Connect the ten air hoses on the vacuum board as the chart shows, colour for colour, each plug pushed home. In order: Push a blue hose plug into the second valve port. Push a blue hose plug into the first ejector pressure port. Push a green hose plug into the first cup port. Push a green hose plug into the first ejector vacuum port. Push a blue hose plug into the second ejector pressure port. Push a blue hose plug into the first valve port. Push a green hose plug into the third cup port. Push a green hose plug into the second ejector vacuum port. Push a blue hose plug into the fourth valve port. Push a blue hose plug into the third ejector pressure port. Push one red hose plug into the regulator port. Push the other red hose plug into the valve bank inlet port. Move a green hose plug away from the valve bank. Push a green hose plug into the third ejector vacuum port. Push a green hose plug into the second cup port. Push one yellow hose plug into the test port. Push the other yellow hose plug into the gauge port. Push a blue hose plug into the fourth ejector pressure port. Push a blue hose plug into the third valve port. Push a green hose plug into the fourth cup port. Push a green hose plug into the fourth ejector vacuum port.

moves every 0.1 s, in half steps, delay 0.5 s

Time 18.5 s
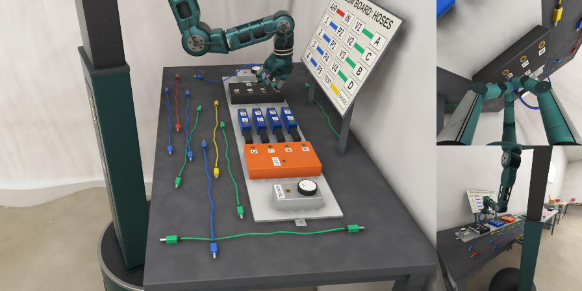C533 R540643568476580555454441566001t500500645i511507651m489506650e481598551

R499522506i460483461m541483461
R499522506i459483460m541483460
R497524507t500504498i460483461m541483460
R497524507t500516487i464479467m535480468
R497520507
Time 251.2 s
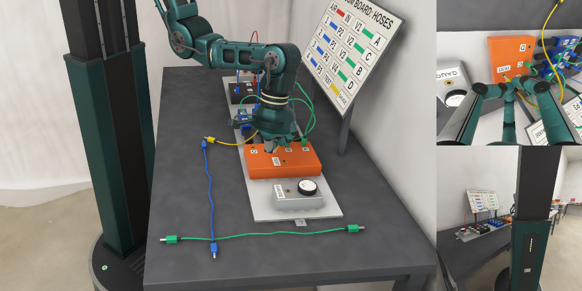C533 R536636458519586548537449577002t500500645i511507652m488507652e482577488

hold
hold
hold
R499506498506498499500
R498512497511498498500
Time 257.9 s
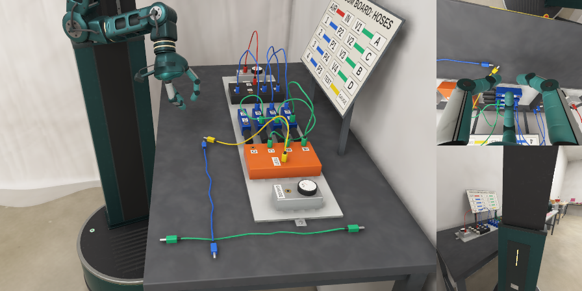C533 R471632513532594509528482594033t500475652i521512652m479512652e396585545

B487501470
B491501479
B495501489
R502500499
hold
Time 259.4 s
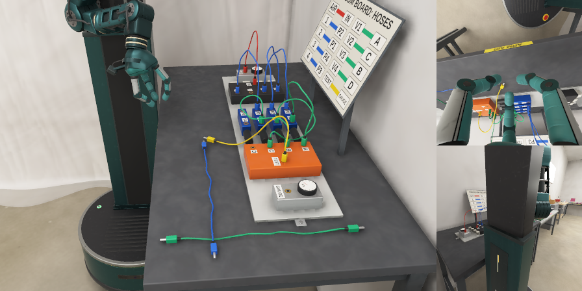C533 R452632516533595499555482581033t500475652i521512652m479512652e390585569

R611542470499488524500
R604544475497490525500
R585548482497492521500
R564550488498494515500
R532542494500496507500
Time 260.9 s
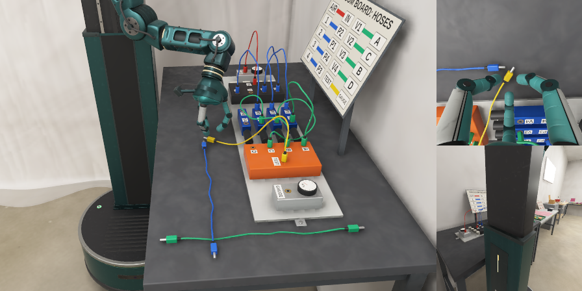C533 R492651505500600500547500588033t500475652i521512652m479512652e439584543

R501538502
R503530501t500502500i498499500m502499500
R502520499t500508500i493496500m507496500
R500510500t500504500i497499499m503498500
R498504501500502500500t500509497i488493495m511493495
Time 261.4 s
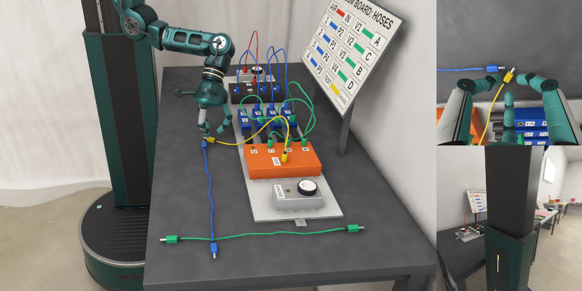C533 R492654505500600500547500588033t500475652i521512652m479512652e440584543

R498506501t500520490i474485484m525486484
Rt500529482i464479471m535480471
R500504500t500531480m533481472
R500506500i473484476m530482474
Ri475485478m528483475
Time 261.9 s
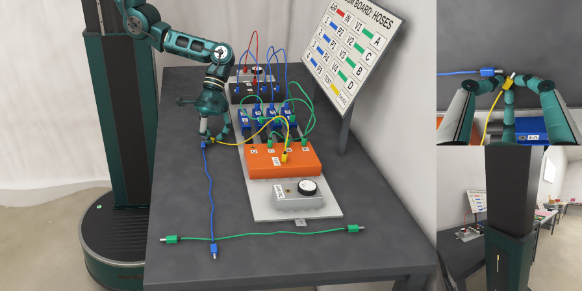C533 R493660505500600500547500588023t500481652i517510652m483510652e442583543

Ri475485478m528483475
Rt500532479i475484478m528482475
Ri476484478m527482475
Ri476484478m527481475
R499506498i476484478m527481475
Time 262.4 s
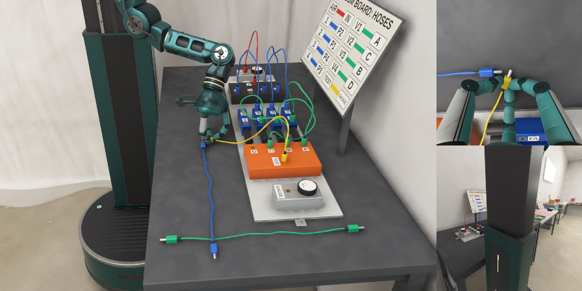C533 R492660506500600500548501588008t500481651i507504648m491505648e442582543

Ri476483479m526481476
R499504498i477483479m526480476
R499492498i477483479m526480476
R496478500502504499500i477483479m526480476
R484472508502518499500t500531481i480484482m523480479
R467474519500532500500t500526485i487487488m517483485
R455488526500544500500i487487489m517483485
R453506527500546500500t500531480i484485485m520481481
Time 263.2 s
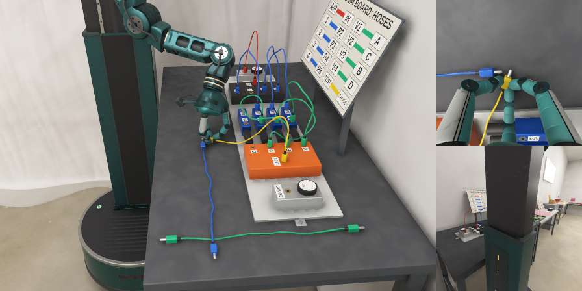C533 R492660506500600500548501588008t500481651i507504648m491505649e442582543

R470520519500530500500t500534477i480483482m523479478
R486526509501512502500i482483483m522479479
R497522502t500526485i489487490m516482486
R500514500t500525486i491487492m514483488
R500508500t500527484i491487492m513482487
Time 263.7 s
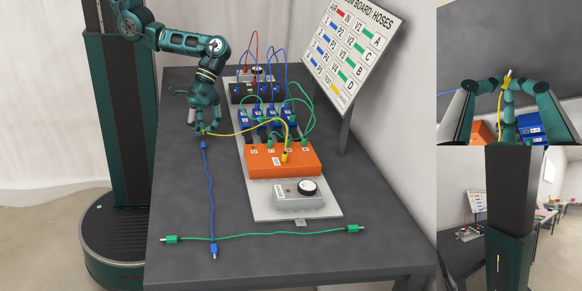C533 R485655510500600500568500573009t500481651i507504648m491505649e437585544

R500504500500502500500t500529482i492487492m513482487
Rt500531480i488485489m517480483
Rt500534477i485484486m521478479
Rt500534476i481482482m524477475
Rt500534477i482482483m523477476
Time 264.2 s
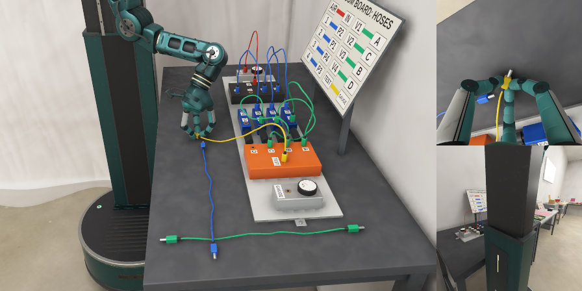C533 R482660511500600500575500566009t500481651i507504648m491505649e436585545

R500500500i482482483m523477476
Ri483482484m523477477
Ri483482484m522476477
Ri483482484m522476477
Rt500530481i485485487m520479481
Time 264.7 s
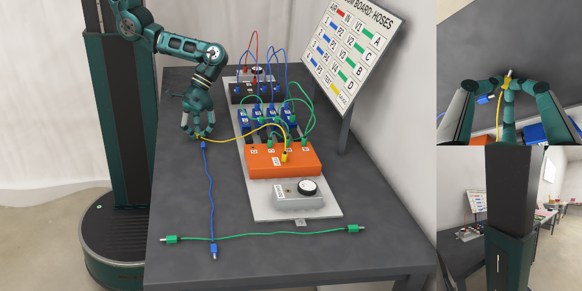C533 R482660511500600500576500565008t500481651i507504648m491505649e436585545

Rt500513493i494493495m509491493
Rt500499500i501500500m500500501
Rt500499500m499501500
Rt500499500i502501500m499501500
Rt500499500i502501500m498501499
Rt500497499i504502500m497502499
Rt500497500
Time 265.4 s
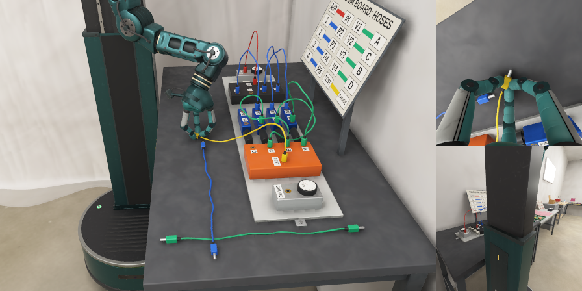C533 R482660511500600500576500565009t500481651i507504648m491505649e436585545

Rm498501500
hold
hold
hold
hold
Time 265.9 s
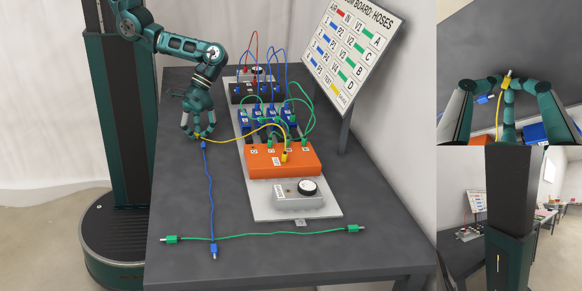C533 R482660511500600500576500566015t500478651i509505648m488507649e436585545

hold
R500498500
R498490501
R498480501i505503502m497502502
R500470500t500501501i507504503m495503503
R500462500t500499501i506503504
R504460510505506492500t500503501m498501502
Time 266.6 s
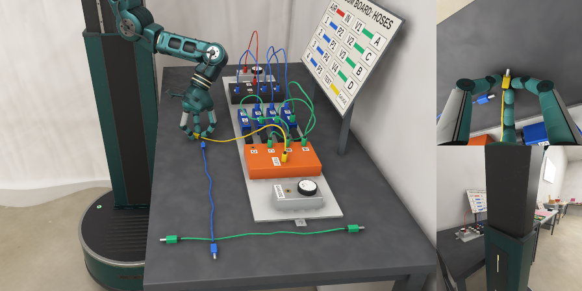C533 R482660511500600500576500566019t500476651i512507648m486508649e436585545

R507466522510518482500t500504499i497498499m504498499
R507480538517532470500t500501500i500500501m500500501
R506494551524542463500t500503499i497498499m503498499
R506498562530552462500t500509497i489494495m510494495
R506496570533560463500t500501501i501501501m499501501
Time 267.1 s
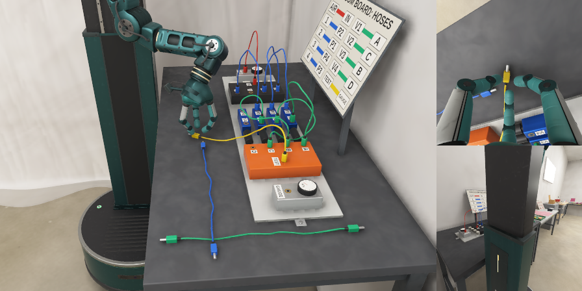C533 R482654511500600500576500566027t500476652i517510651m482510651e434585545

R506488574536564468500i504502502m496502502
R506482577539564476500
R507474578541566486500
R506468577545566493500
R505462575547564499500
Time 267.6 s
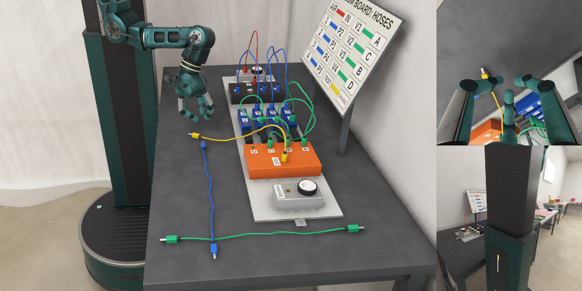C533 R485649523528595513588469537018t500481651i514508651m486508651e423588548

R502458574549560507500
R501458570548552512500
R501460558546544516500
R502466544538532516500
R501472532529520512500
